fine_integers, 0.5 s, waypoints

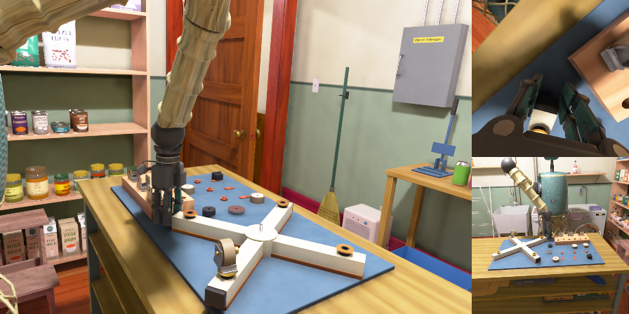R 547 -84 47, -1 -1 -100, 83 56 -1, 39. Base. Camera 204 -921 449, 54 81 -25, 84 -54 5
54676,-8352,4697,-14678,-27763,184,3861,0,0,0

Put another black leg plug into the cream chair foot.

55139,-8898,4640,-14761,-27831,283,27,5,0,-2
